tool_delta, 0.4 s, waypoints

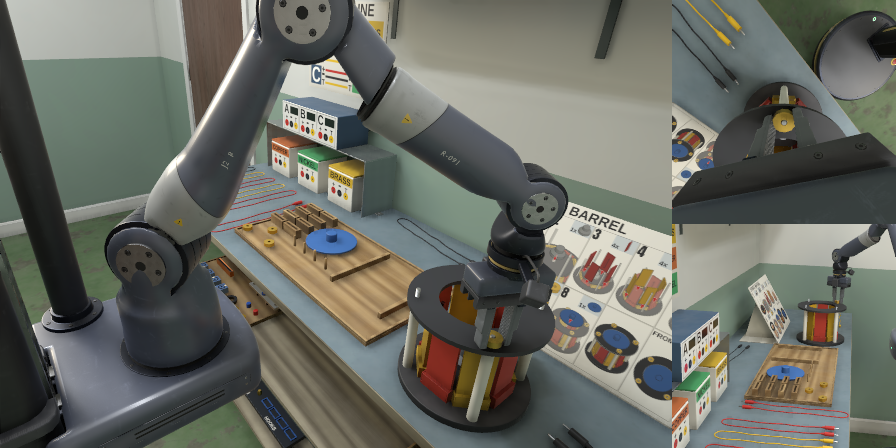R 247 418 482, 0 100 0, -98 0 -21, 27. Base. Camera 605, 2 45 89, 100 -4 0

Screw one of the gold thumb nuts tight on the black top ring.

R500500500500500500512 B500500500
